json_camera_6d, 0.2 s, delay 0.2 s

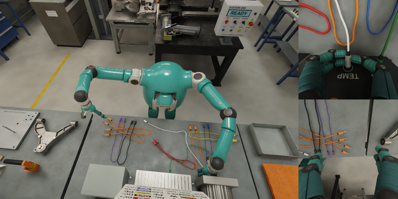R -394 119 1021, 0 59 81, -100 -6 4, 126, tips 0 -75 146, 12 74 147, -12 74 147. L 383 521 990, -1 68 73, 100 7 -6, 9, tips 0 14 130, 12 -12 132, -12 -13 131. Base. Camera 1972, 0 -60 -80
{"right": {"position": [-0.394, 0.119, 1.021], "rotation": [-0.077, 0.805, -0.588, -0.997, -0.062, 0.045], "gripper": 0.126, "thumb": [0.000, -0.075, 0.146], "index": [0.012, 0.074, 0.147], "middle": [-0.012, 0.074, 0.147]}, "left": {"position": [0.383, 0.521, 0.990], "rotation": [0.095, -0.731, 0.676, 0.996, 0.073, -0.060], "gripper": 0.009, "thumb": [0.000, 0.014, 0.130], "index": [0.012, -0.012, 0.132], "middle": [-0.012, -0.013, 0.131]}, "base": [0.000, 0.000, 0.000]}

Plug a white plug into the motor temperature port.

{"right": {"position": [-0.393, 0.120, 1.021], "rotation": [-0.077, 0.806, -0.588, -0.997, -0.062, 0.045], "gripper": 0.126, "thumb": [0.000, -0.075, 0.146], "index": [0.012, 0.074, 0.147], "middle": [-0.012, 0.074, 0.147]}, "left": {"position": [0.384, 0.522, 0.989], "rotation": [0.094, -0.731, 0.676, 0.996, 0.072, -0.060], "gripper": 0.000, "thumb": [0.000, -0.003, 0.117], "index": [0.012, 0.003, 0.121], "middle": [-0.012, 0.002, 0.121]}, "base": [0.000, 0.000, 0.000]}
